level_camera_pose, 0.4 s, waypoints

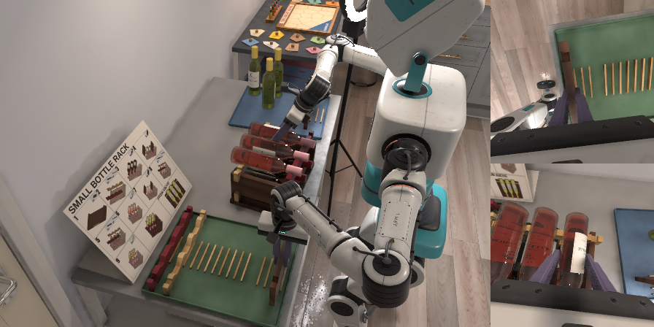R 107 899 1155, -43 88 19, 39 -1 92, 62. L 95 972 684, 0 100 0, -96 0 28, 15. Base. Camera 1060, 0 67 75, 100 1 0
R527725539457588519539499592062 L524743421500600500404500528015 B500500500

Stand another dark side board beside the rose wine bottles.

R531710541459589519544501590062 L520727436500600500400500499000
